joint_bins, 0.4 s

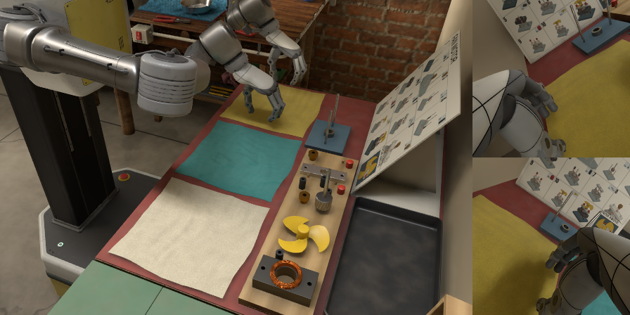R joints 87 26 -90 120 44 -88 119, 545 101 42, 2 7 -100, 100 0 2, 49, tips 13 19 134, 24 83 136, 6 86 135, -11 83 131. L joints 47 85 -65 138 37 -61 82, 546 299 43, 2 -8 -100, -100 0 -2, 43, tips 14 -21 134, 25 -81 135, 6 -80 135, -11 -81 131. Torso joints 560. Base. Camera 855 -846 677, -29 72 -63, 92 38 1

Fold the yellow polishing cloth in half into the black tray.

123 125 124 125 121 129 129 61 128 136 127 128 122 127 128 123 128 128 127 128 121 123 126 125 118 129 130 106 128 128 128 128 128 128 128 128 128 128 128 128 128 128 128 128
